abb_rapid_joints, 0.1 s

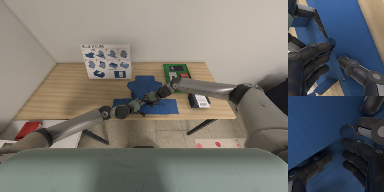R joints 66 36 -95 96 -42 -11 65, 520 -26 22, 17 49 -86, 23 82 52, 16, tips 0 -15 141, 23 19 147, 0 19 147, -23 19 147. L joints 24 42 -63 122 -21 -55 62, 464 26 61, 57 -39 -72, -57 44 -69, 13, tips 0 12 142, 23 -19 146, 0 -19 147, -23 -19 147. Torso joints 782. Base. Head 0 56. Camera 117 0 697, 56 0 -83, 0 -100 0
T_ROB_R: MoveAbsJ [65.8,36.1,-94.8,96.3,-41.8,-11.4,65.2], vmax, fine, tool0;
T_ROB_R: g_MoveTo 16.0;
T_ROB_R: Set_thumb [0.0,-15.1,140.9];
T_ROB_R: Set_index [23.0,18.6,146.6];
T_ROB_R: Set_middle [0.0,18.6,146.6];
T_ROB_R: Set_ring [-23.0,18.6,146.6];
T_ROB_L: MoveAbsJ [24.1,41.7,-63.2,122.2,-20.8,-54.8,61.8], vmax, fine, tool0;
T_ROB_L: g_MoveTo 13.2;
T_ROB_L: Set_thumb [0.0,12.3,141.6];
T_ROB_L: Set_index [23.0,-19.0,146.3];
T_ROB_L: Set_middle [0.0,-18.6,146.6];
T_ROB_L: Set_ring [-23.0,-18.6,146.6];
Set_torso [782.1];
Set_base [0.0,0.0,0.0];
Set_head [-0.1,56.0];

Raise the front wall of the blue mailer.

T_ROB_R: MoveAbsJ [64.5,35.6,-95.7,94.7,-40.8,-11.4,63.9], vmax, fine, tool0;
T_ROB_R: g_MoveTo 58.5;
T_ROB_R: Set_thumb [0.0,-56.9,147.0];
T_ROB_R: Set_index [23.0,18.8,146.7];
T_ROB_R: Set_middle [0.0,18.8,146.7];
T_ROB_R: Set_ring [-23.0,18.8,146.7];
T_ROB_L: MoveAbsJ [32.1,40.3,-58.9,127.0,-48.0,-57.2,87.5], vmax, fine, tool0;
T_ROB_L: g_MoveTo 31.7;
T_ROB_L: Set_thumb [0.0,31.5,148.5];
T_ROB_L: Set_index [23.0,-19.1,146.2];
T_ROB_L: Set_middle [0.0,-18.8,146.8];
T_ROB_L: Set_ring [-23.0,-18.8,146.8];
Set_torso [780.7];
Set_base [0.4,-0.1,0.0];
